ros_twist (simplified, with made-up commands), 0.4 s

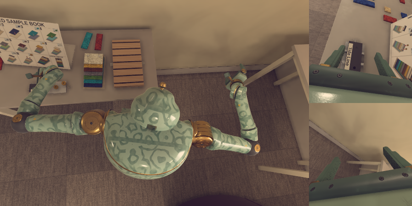R 478 -488 204, 82 -21 -53, 46 -30 84, 110. L 285 695 97, -8 77 -63, 99 15 6, 76. Base. Camera -33 41 1102, 27 -7 -96, 11 -99 10

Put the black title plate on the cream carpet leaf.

right_twist: {linear: {x: 0.000, y: 0.000, z: 0.000}, angular: {x: 0.00, y: 0.00, z: 0.00}}
right_gripper: {position: 0.110}
left_twist: {linear: {x: -0.008, y: 0.008, z: -0.066}, angular: {x: -0.01, y: 0.09, z: 0.11}}
left_gripper: {position: 0.076}
cmd_vel: {linear: {x: 0.000, y: 0.000}, angular: {z: 0.000}}
